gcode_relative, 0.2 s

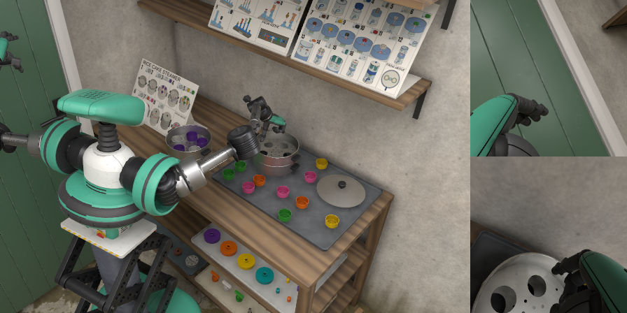R 708 -293 948, -1 0 -100, 88 -47 -1, 70, tips 15 -11 123, 15 105 124, 6 44 74, -10 40 66, -21 39 60. L 149 471 1382, 72 30 -62, -44 -49 -75, 96, tips 15 12 123, 21 -106 124, 4 -106 125, -13 -107 122, -28 -104 102. Base. Camera -699 -896 2052, 68 38 -63, 49 -87 0

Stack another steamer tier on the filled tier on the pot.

T1 G91 G1 X6.4 Y-7.8 Z-3.2 A0.4 B0.2 C-2.0 S70.4
